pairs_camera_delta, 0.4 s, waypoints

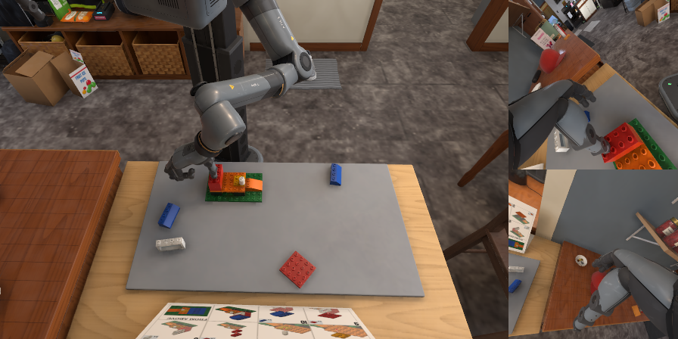R -418 -239 504, 2 58 81, -45 73 -52, 96, tips 17 -13 122, 29 106 123, 6 107 125, -18 107 121. L -157 11 786, 4 61 79, 100 1 -7, 79, tips 16 3 123, 28 -93 125, 6 -93 124, -13 -40 66. Base. Camera 743, -2 -58 -81

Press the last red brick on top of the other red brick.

R: position x=+3 y=+7 z=-2 rotation rx=+0.3 ry=-0.1 rz=+0.1 thumb thumb_x=+0 thumb_y=+0 thumb_z=+0 | L: position x=+4 y=+15 z=+18 rotation rx=+1.1 ry=-1.5 rz=+1.2 grip=-13 thumb thumb_x=+1 thumb_y=-6 thumb_z=+1 index index_x=+0 index_y=+0 index_z=+0 middle middle_x=+0 middle_y=+0 middle_z=+0 ring ring_x=+0 ring_y=+0 ring_z=+0 | base forward=+0 left=+0 turn_left=-0.1
